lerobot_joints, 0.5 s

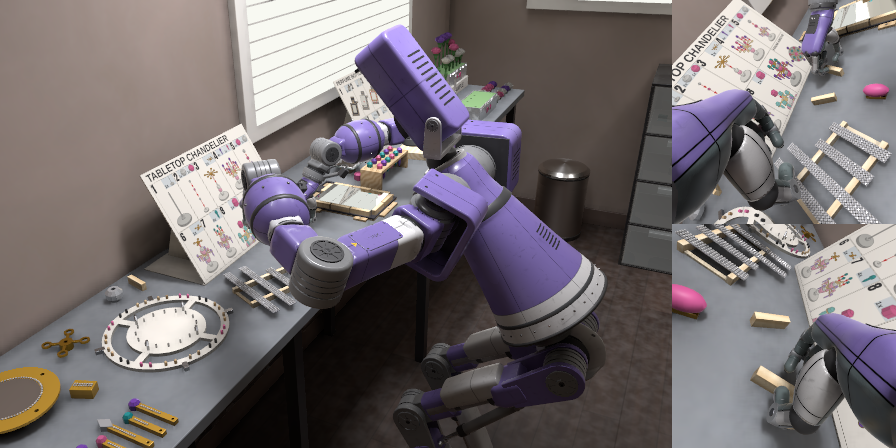R joints 125 45 -93 104 92 -50 -6, 540 -61 21, 0 0 -100, 44 90 0, 10, tips 18 29 106, 18 65 108, 7 44 74, -10 41 66. L joints 149 80 -95 122 103 -63 -2, 467 232 151, 4 -2 -100, -70 71 -4, 11, tips 18 -29 107, 18 -66 108, 6 -44 74, -10 -41 66. Torso joints 255. Base. Camera -281 1309 827, 41 -79 -45, -89 -45 -3
{"right_j1.pos": 125.0, "right_j2.pos": 45.0, "right_j3.pos": -92.7, "right_j4.pos": 104.1, "right_j5.pos": 91.9, "right_j6.pos": -49.9, "right_j7.pos": -6.4, "right_grip.pos": 11, "right_thumb_x.pos": 18.0, "right_thumb_y.pos": 28.9, "right_thumb_z.pos": 106.3, "right_index_x.pos": 17.8, "right_index_y.pos": 64.8, "right_index_z.pos": 108.2, "right_middle_x.pos": 6.5, "right_middle_y.pos": 43.9, "right_middle_z.pos": 74.0, "right_ring_x.pos": -9.7, "right_ring_y.pos": 40.5, "right_ring_z.pos": 65.8, "left_j1.pos": 149.1, "left_j2.pos": 79.6, "left_j3.pos": -94.6, "left_j4.pos": 122.4, "left_j5.pos": 102.9, "left_j6.pos": -62.9, "left_j7.pos": -1.5, "left_grip.pos": 11, "left_thumb_x.pos": 17.6, "left_thumb_y.pos": -28.7, "left_thumb_z.pos": 106.8, "left_index_x.pos": 17.9, "left_index_y.pos": -65.6, "left_index_z.pos": 108.3, "left_middle_x.pos": 5.9, "left_middle_y.pos": -43.6, "left_middle_z.pos": 73.9, "left_ring_x.pos": -9.8, "left_ring_y.pos": -40.7, "left_ring_z.pos": 65.7, "t1.pos": 255.3, "forward.pos": 0.0, "left.pos": 0.0, "turn_left.pos": 0.0}

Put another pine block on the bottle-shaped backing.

{"right_j1.pos": 124.1, "right_j2.pos": 44.9, "right_j3.pos": -92.9, "right_j4.pos": 104.0, "right_j5.pos": 91.0, "right_j6.pos": -49.1, "right_j7.pos": -6.3, "right_grip.pos": 4, "right_thumb_x.pos": 17.0, "right_thumb_y.pos": 33.9, "right_thumb_z.pos": 106.3, "right_index_x.pos": 17.8, "right_index_y.pos": 59.8, "right_index_z.pos": 108.2, "right_middle_x.pos": 6.5, "right_middle_y.pos": 43.7, "right_middle_z.pos": 73.7, "right_ring_x.pos": -9.7, "right_ring_y.pos": 40.6, "right_ring_z.pos": 65.5, "left_j1.pos": 149.1, "left_j2.pos": 79.6, "left_j3.pos": -94.6, "left_j4.pos": 122.4, "left_j5.pos": 102.9, "left_j6.pos": -62.9, "left_j7.pos": -1.5, "left_grip.pos": 11, "left_thumb_x.pos": 17.6, "left_thumb_y.pos": -28.8, "left_thumb_z.pos": 106.7, "left_index_x.pos": 17.9, "left_index_y.pos": -65.5, "left_index_z.pos": 108.2, "left_middle_x.pos": 5.8, "left_middle_y.pos": -43.8, "left_middle_z.pos": 73.2, "left_ring_x.pos": -9.8, "left_ring_y.pos": -40.7, "left_ring_z.pos": 65.8, "t1.pos": 255.3, "forward.pos": 0.0, "left.pos": 0.0, "turn_left.pos": 0.0}
